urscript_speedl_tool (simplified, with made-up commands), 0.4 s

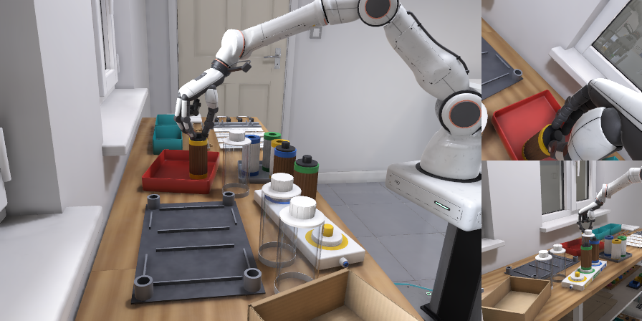R -123 330 1193, 0 100 -1, -93 0 -38, 20, tips 22 44 177, 33 85 178, 9 85 178, -14 57 94, -30 55 85. Base. Camera 484, 1 33 94, 100 -3 0

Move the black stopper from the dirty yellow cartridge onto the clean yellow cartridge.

speedl(in_tool([0.001, 0.000, 0.003, 0.00, 0.00, 0.00]), a=5)
rq_move(255)
set_thumb([0.000, 0.006, -0.001])
set_index([0.000, -0.004, -0.002])
set_middle([0.000, -0.005, -0.002])
set_ring([0.000, 0.000, 0.000])
set_little([0.000, 0.000, 0.000])
set_base([0.000, 0.000, 0.000])
